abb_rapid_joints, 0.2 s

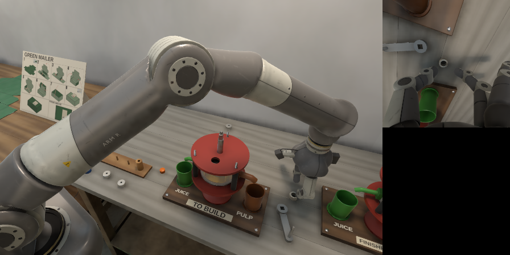R joints 26 55 -13 66 -4 69 -89, 661 -367 59, 5 3 -100, 87 49 5, 36, tips 0 -31 176, 30 123 158, 0 29 178, -30 124 157. Torso joints 703. Base. Camera 98 -404 658, 60 51 -61, 63 -77 -3
MoveAbsJ [25.5,55.2,-12.7,65.8,-3.8,69.5,-89.4], vmax, fine, tool0;
g_MoveTo 36.3;
Set_thumb [0.0,-31.1,176.1];
Set_index [30.3,123.4,158.3];
Set_middle [0.0,28.5,178.4];
Set_ring [-30.3,124.4,157.1];
Set_torso [702.7];
Set_base [0.0,0.0,0.0];

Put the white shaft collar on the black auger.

MoveAbsJ [25.6,55.0,-12.5,67.2,-3.4,68.1,-89.1], vmax, fine, tool0;
g_MoveTo 36.5;
Set_thumb [0.0,-31.0,176.1];
Set_index [30.3,125.6,156.6];
Set_middle [0.0,28.9,178.5];
Set_ring [-30.3,124.0,157.7];
